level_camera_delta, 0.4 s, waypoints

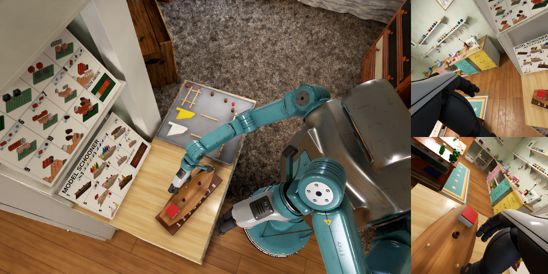R -108 1131 345, -1 100 -3, -73 -3 -69, 57, tips 15 11 125, 21 83 126, 4 83 125. L 89 603 110, 0 100 0, 94 0 33, 96, tips 15 12 123, 21 -106 124, 4 -106 125. Base. Camera 1273, 0 88 47, 100 0 0

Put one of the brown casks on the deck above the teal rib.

R557511641500537499501t500500500i500499500m500500500 L500500500500500500500
